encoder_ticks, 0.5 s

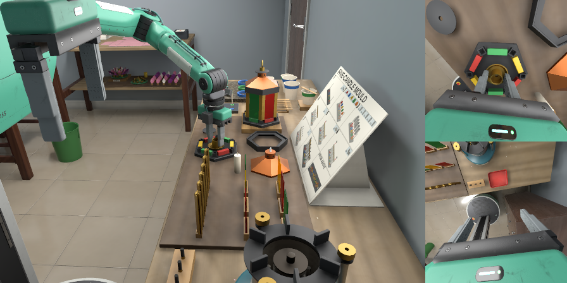R joints 124 67 -101 130 -67 97 -118, 404 -297 433, 0 0 -100, 0 -100 0, 110. L joints 63 63 -91 103 71 -68 95, 512 371 52, 1 -1 -100, 78 -63 1, 36. Torso joints 733. Base. Camera 594 -660 575, -8 89 -45, 100 7 -3
3464,2816,894,3523,1286,3157,709,110,2760,2764,1016,3224,2856,1274,3133,36,733,0,0,2048

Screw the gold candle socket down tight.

3464,2816,894,3523,1286,3157,709,110,2749,2762,1031,3222,2850,1265,3456,0,733,0,0,2048
